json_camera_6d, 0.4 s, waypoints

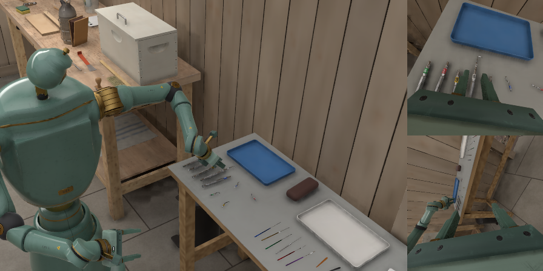R -225 363 1566, 72 2 69, 0 100 -2, 74. L 69 121 2006, 52 41 75, 58 47 -66, 28. Camera 1291, 2 -82 -57
{"right": {"position": [-0.225, 0.363, 1.566], "rotation": [0.695, -0.016, -0.719, 0.000, 1.000, -0.022], "gripper": 0.074}, "left": {"position": [0.069, 0.121, 2.006], "rotation": [0.625, -0.781, -0.004, 0.584, 0.471, -0.661], "gripper": 0.028}}

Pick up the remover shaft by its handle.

{"right": {"position": [-0.226, 0.363, 1.566], "rotation": [0.695, -0.016, -0.719, 0.001, 1.000, -0.022], "gripper": 0.074}, "left": {"position": [0.085, 0.145, 2.033], "rotation": [0.622, -0.783, -0.001, 0.584, 0.464, -0.666], "gripper": 0.028}}
